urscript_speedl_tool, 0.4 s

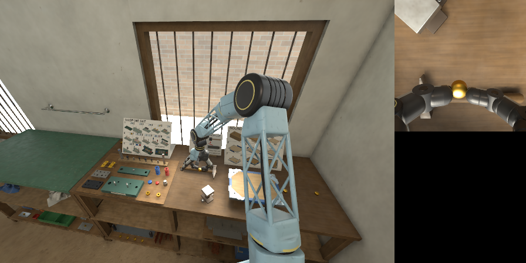R 16 750 690, 1 100 0, -97 1 23, 16, tips 0 -22 157, 30 111 168, 0 17 159, -30 111 168. Base. Head -12 33. Camera 870, 0 55 83, 100 0 0

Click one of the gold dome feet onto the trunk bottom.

speedl(in_tool([-0.023, -0.076, -0.012, 0.00, 0.00, 1.31]), a=5)
rq_move(252)
set_thumb([0.000, 0.000, 0.000])
set_index([0.000, 0.000, 0.000])
set_middle([0.000, 0.000, 0.000])
set_ring([0.000, 0.000, 0.000])
set_base([0.000, 0.000, 0.000])
set_head([0.00, 0.00])
